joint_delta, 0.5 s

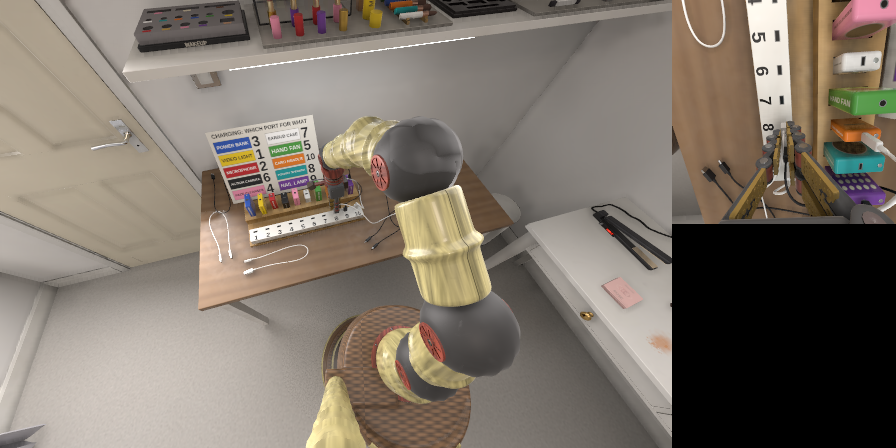R joints -21 13 36 86 -4 45 99, 565 196 72, 1 -4 -100, 97 26 0, 7. Torso joints 131. Base. Camera 45 194 826, 51 0 -86, 1 -100 0

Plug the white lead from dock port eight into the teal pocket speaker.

R500501500499499501500519
